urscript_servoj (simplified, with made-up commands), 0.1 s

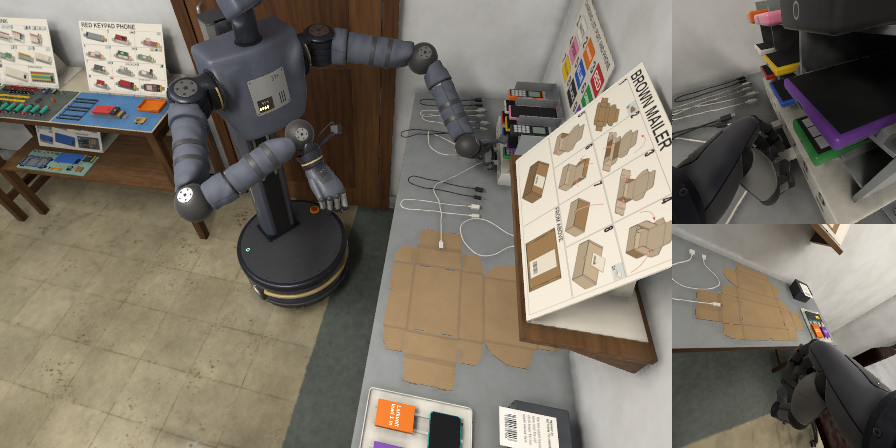R joints 73 29 -72 118 -136 100 -103, 503 -59 969, 0 0 -100, 100 0 0, 12, tips 17 28 106, 17 66 108, 6 44 74, -10 40 66, -22 39 60. L joints 82 48 -121 63 -123 79 -12, 571 577 791, 36 33 -87, 61 -79 -5, 4, tips 17 -34 106, 18 -60 108, 7 -45 63, -10 -44 55, -22 -42 50. Torso joints 664. Base. Camera 1133 -464 1804, -54 34 -77, 60 80 -6
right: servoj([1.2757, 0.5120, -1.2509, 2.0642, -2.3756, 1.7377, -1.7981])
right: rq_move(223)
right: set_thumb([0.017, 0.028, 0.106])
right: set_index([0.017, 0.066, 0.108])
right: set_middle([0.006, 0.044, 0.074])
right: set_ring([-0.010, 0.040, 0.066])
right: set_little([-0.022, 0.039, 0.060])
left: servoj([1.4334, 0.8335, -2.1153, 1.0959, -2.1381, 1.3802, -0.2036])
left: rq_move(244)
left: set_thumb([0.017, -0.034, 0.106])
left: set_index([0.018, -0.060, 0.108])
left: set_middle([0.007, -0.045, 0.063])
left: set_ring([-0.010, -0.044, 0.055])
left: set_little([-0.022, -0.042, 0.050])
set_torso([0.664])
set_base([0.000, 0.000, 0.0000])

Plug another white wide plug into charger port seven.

right: servoj([1.2761, 0.5071, -1.2526, 2.0549, -2.3759, 1.7351, -1.8012])
right: rq_move(222)
right: set_thumb([0.017, 0.027, 0.106])
right: set_middle([0.006, 0.044, 0.073])
right: set_little([-0.021, 0.039, 0.059])
left: servoj([1.4297, 0.8530, -2.0862, 1.0757, -2.1158, 1.3164, -0.2211])
left: rq_move(255)
left: set_thumb([0.020, -0.052, 0.095])
left: set_index([0.022, -0.041, 0.096])
left: set_ring([-0.011, -0.044, 0.055])
